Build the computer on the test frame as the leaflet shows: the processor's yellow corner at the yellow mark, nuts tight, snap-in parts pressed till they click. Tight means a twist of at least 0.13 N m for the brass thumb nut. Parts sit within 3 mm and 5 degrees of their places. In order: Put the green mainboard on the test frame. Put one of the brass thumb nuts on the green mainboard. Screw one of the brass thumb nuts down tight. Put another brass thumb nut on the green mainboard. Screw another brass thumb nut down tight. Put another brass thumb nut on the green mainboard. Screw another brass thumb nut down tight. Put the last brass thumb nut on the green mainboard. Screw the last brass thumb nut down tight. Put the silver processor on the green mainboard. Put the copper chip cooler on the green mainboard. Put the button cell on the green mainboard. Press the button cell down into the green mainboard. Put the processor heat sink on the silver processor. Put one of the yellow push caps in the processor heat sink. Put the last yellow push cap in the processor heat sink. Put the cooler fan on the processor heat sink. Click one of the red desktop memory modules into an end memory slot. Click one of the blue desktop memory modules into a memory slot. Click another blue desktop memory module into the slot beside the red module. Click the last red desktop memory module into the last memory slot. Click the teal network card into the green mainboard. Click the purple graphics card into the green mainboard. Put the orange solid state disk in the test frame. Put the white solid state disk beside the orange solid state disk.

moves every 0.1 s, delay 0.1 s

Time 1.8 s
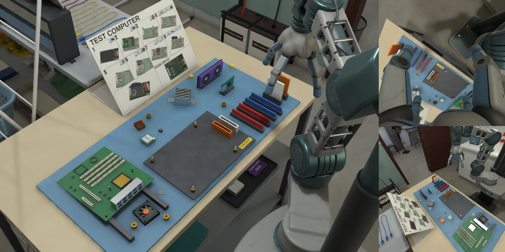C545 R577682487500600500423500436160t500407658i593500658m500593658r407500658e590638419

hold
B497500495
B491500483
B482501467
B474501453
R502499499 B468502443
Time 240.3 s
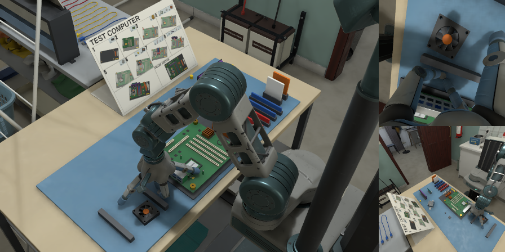C545 R482757443506600503459500591014t500484658i624500638m500516658r376500638e518637418

Rt500506500m500494500
Rt500506499m500494499
hold
Rt500504498i499500501m500493497
Rt500507496i496500504m500490494r503500503
Rt500509495i493500506m500487492r507500506
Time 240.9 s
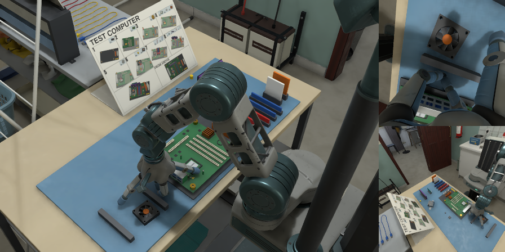C545 R482757443506600503459500591000t500491658i624500638m500510658r376500638e518637418

Rr507500506
Ri493500505r507500505
Ri493500505r507500505
Ri493500505r507500505
Ri493500505r507500505
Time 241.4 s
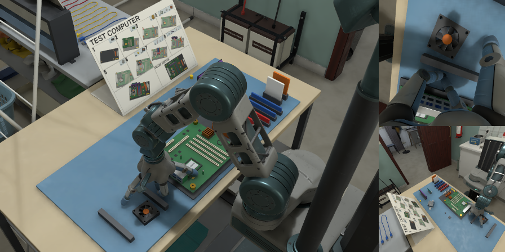C545 R482757443506600503459500591000t500491658i614500646m500510658r384500645e518637418

R500499500500500500500i493500505r507500505
R499492500i493500504r507500505
R499483500i493500504r507500505
R500473500r507500505
R502467502500498500500i495500503r506500504
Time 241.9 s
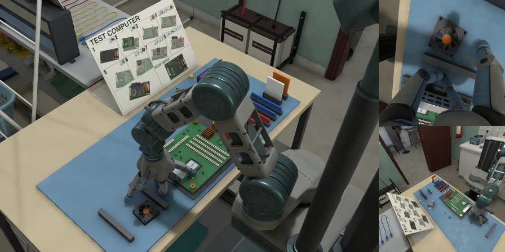C545 R482754443506600503459500591000t500491658i604500653m500510658r391500650e520635417

R511469510499490500500i496500502r503500502
R521476520499480500500r499500499
R532486531499469500500
R540495538499462500500i498500500r500500499
R543500542499458500500r503500501
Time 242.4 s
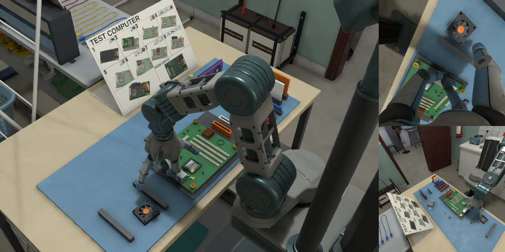C545 R490740451504600504435500576000t500491658i599500656m500510658r394500652e532629414

R544502543500456500500i499500500r505500503
R545502543500456500500r507500503
R545503542501456500500
R544504541501457500500e505503519
R542505539502459500500
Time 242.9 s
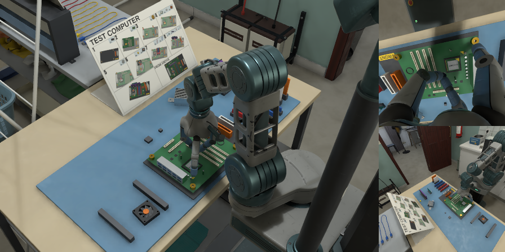C545 R514741473499600505400499507000t500491658i597500656m500510658r401500655e537627422

R536509533502465499500
R528513527502473499500
R517516517501483499500
R508516508501492500500
R502511503
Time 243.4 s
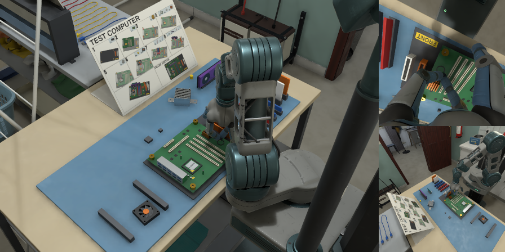C545 R531746489496600505412499452000t500491658i597500656m500510658r402500655e539630435

hold
hold
hold
R500502500501500499500
R501505500502500499500
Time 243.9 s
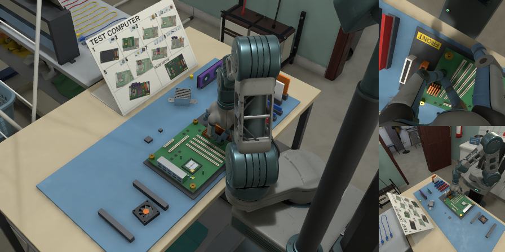C545 R531749490496600506413500450000t500491658i597500656m500510658r402500655e539630438

R501506499
R500505500
R500502500
hold
hold
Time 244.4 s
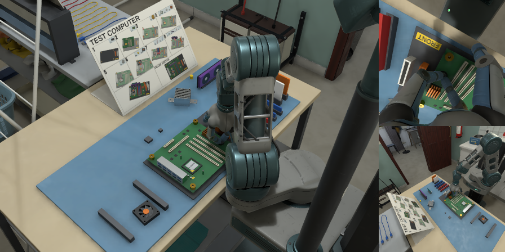C545 R531751489497600507413501450000t500491658i597500656m500510658r402500655e539631439

Rt500507496i503500499m500488493r498500499
Rt500501497i513500493m500495496r490500495
Rt500495499i516500491m500503499r480500488
Rt500493500i519500487m500506500
Ri516500488m500507501r487500490
Ri511500491m500504501r491500493
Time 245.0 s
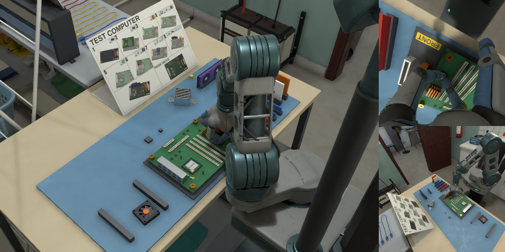C545 R531751489497600507413501450006t500487656i613500647m500512657r386500646e539631439

Ri505500496m500501500
Ri503500498r495500496
hold
hold
R500494500
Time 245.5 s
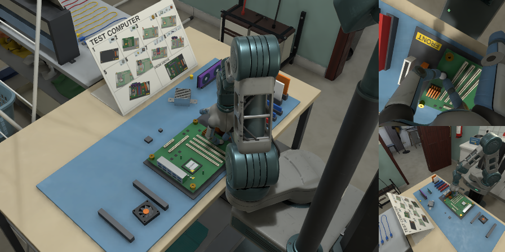C545 R531751489497600508413501450013t500484657i624500638m500516657r377500639e539631439

R501488501499501500500
R506488503496505499500
R511492506494508497500
R509501506495507498500
R505509502497504499500
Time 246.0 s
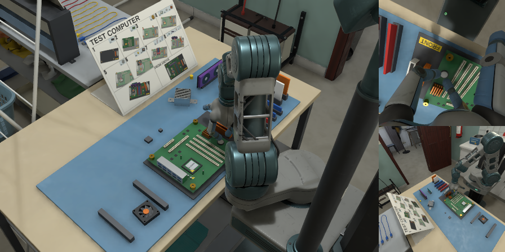C545 R534747491499600503410501456013t500484657i624500638m500516657r376500638e539630438

R502511500
R500509500
R500508500
R500508500
hold
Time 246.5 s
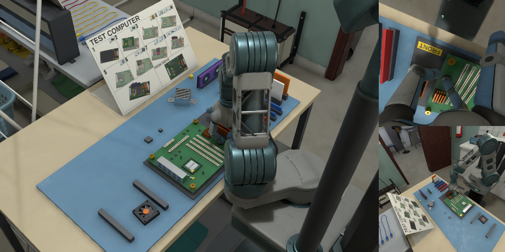C545 R535751491500600500409500459012t500484657i624500638m500515657r376500638e538632444

hold
R502505501m500502502
Rm500503502
R502503501t500498500m500505503
R502496501m500506503
R500487502t500493500m500512503
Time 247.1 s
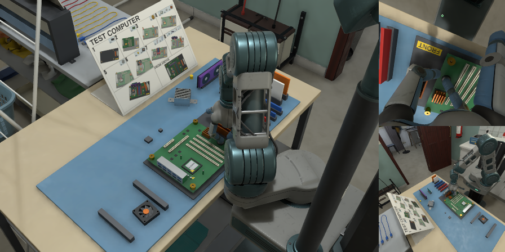C545 R535751491500600500409500459014t500483657i624500638m500516657r376500638e538632444

R495477508500502499500t500482501m500521501
R489473518500505499500t500475500m500525499
R480479533500509500500t500480500
R472486544500511500500m500510499
R468492549500513500500
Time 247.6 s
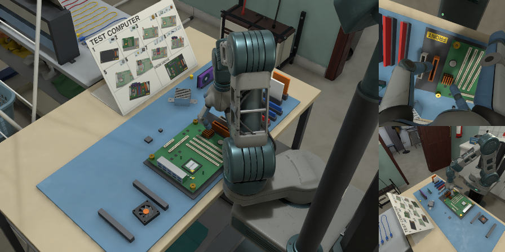C545 R529740501501600500405501468067t500457658i624500638m500543658r376500638e537631443

R467496550500513501500
R468497550500513501500
R468498551500513501500e485521541
R468499550501513501500
R469501549501513501500
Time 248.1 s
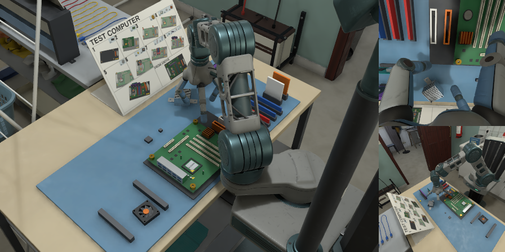C545 R512738528501600499400501492070t500455658i624500638m500545658r376500638e529639465

R472505545501512501500
R476509538501510501500
R484512525501506501500
R491513514501503501500
R497509506
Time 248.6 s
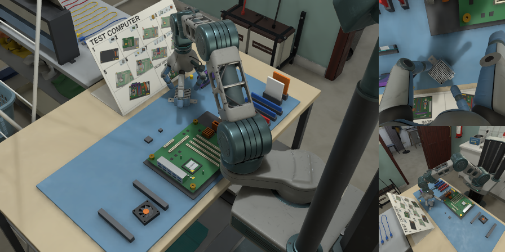C545 R499742547501600499400501510070t500455658i624500638m500545658r376500638e522650483

hold
hold
hold
R500505500
R500511500
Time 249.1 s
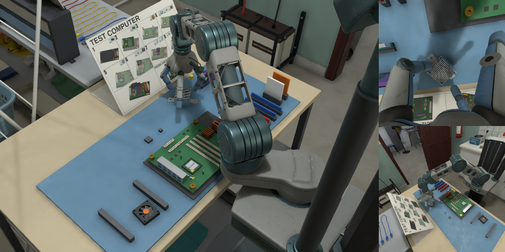C545 R499744548500600500401500510070t500455658i624500638m500545658r376500638e521651485

R500516500
R500517501
R500516500
R500512500
R500506499
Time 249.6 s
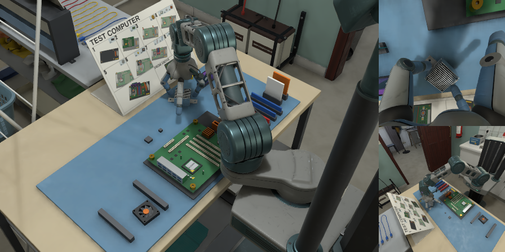C545 R499752548500600500401500510070t500455658i624500638m500545658r376500638e521654487

R500502500
hold
Rt500505500m500495500
hold
Rt500505500m500495500
Rt500505500m500495500
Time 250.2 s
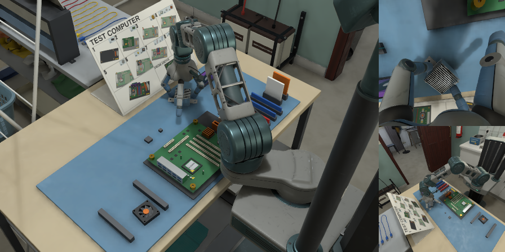C545 R499753548500600500401500510062t500460657i624500638m500541658r376500638e521655488

Rt500505500m500495500
Rt500505500m500495500
Rt500501500m500499500
Rt500512495i498500502m500482493r503500503
Rt500523490i495500504m500465483r506500505
Rt500530485i493500506m500455474r507500506
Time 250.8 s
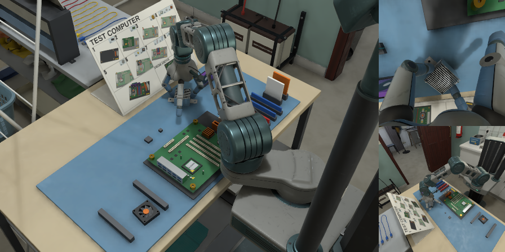C545 R499753548500600500401500510052t500465657i623500639m500536657r377500639e521655488

Ri493500506r507500505
Ri493500505m500455474r507500505
Ri493500505r507500505
Ri493500505r507500505
Ri493500505r507500505
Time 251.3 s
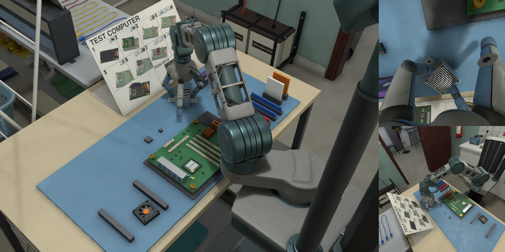C545 R499753548500600500401500510051t500466656i612500647m500536657r388500647e521655488

R500498500i493500505r507500504
R500491499i494500503r507500504
R501483496500501500500i498500501m500455473r508500504
R502478483500504500500r507500504
R503476468500507500500i497500502e504480466
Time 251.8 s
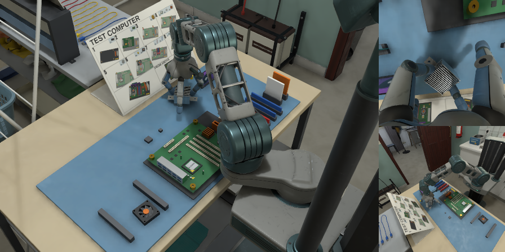C545 R499748547500600500401500512051t500466656i604500653m500536657r399500654e521653486

R504479453500510500500
R505485444500512500500
R506489441500513500500t500528487i500500499r501500500
R506491440499513499500
R506492440499512499500i500500499
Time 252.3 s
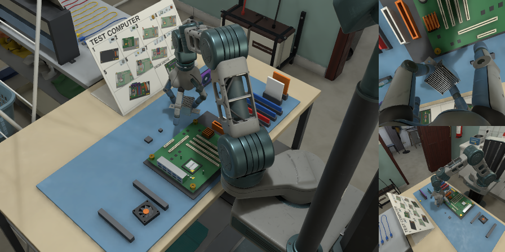C545 R501740520499600501405499531051t500466656i602500654m500536657r403500656e524641463

R506492440499512500500i496500502
R506492440499513500500
R506492440499513499500
R506494440499513499500
R506496441499512499500
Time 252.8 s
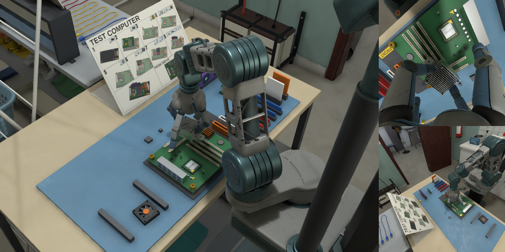C545 R504736488500600501415499553051t500466656i598500656m500536657r403500656e531631436

R506500446499511500500
R505505454499510500500
R503511470499506500500
R501514486499503499500
R500510496
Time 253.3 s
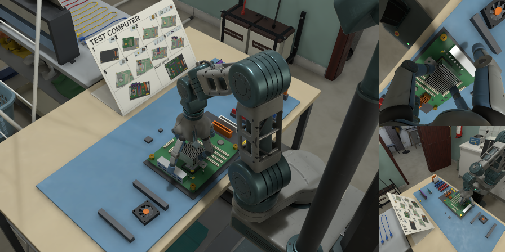C545 R507739464500600501425499566051t500466656i598500656m500536657r403500656e538628418

R500503499499500500500
hold
hold
R500503500500500501500
R501506500
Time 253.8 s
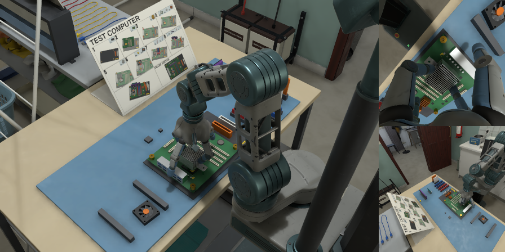C545 R507741464500600500425500567051t500466656i598500656m500536657r403500656e537628419

R501507500
R500506500
hold
R500501500
hold
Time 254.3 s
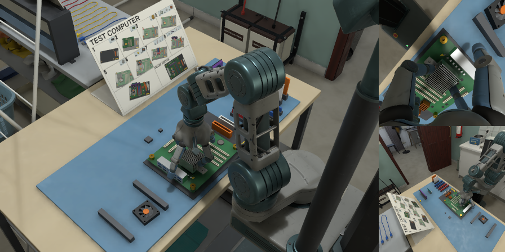C545 R507744464499600500425499567051t500466656i598500656m500536657r403500656e536628420

hold
R500502500
R500505500
R500506500
R501504500
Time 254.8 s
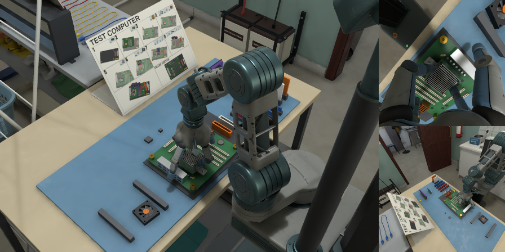C545 R507745464499600500425499567051t500466656i598500656m500536657r403500656e535629421

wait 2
R500501500
hold
Rt500521491m500464481
Rt500507498m500487496
R500501500500500500500t500499500m500501500
Rt500497500m500503500
Rt500496500m500505500
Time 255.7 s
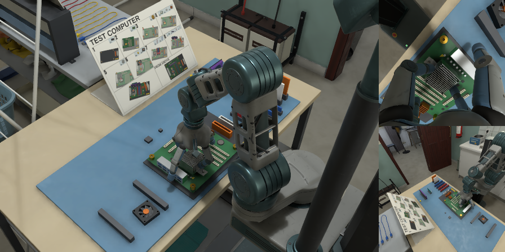C545 R507746464499600500425499567055t500464657i598500656m500538657r403500656e535629422

hold
Ri503500498r497500498
Rt500498500i514500492r486500493
R500498500t500498501i518500489m500501500r485500491
R500491500t500498501i517500489r483500489
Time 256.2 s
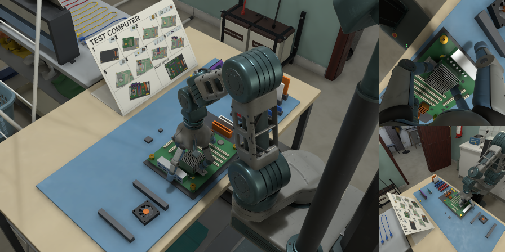C545 R507746464499600500425499567063t500460657i606500652m500542657r395500652e535629422

R500483501i513500491r487500490
R502474505500501500500t500499500i509500493r490500492
R504470512500503500500t500506500i506500495m500494500r492500494
R509477530500506500500t500512500m500488500
R514487547499509499500t500512500m500488500
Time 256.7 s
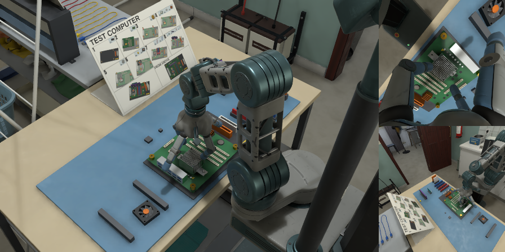C545 R508735467499600501427498569059t500461657i623500639m500539657r377500639e539627417

R517496557499510499500t500512500i501500499m500488500
R518500559500511499500t500511500m500488500
R519502558500511499500t500503499m500496499
R519504558500511499500t500506498i498500502m500491497r503500503
R519504559501511500500t500501499i500500499m500498499r501500500e497514545
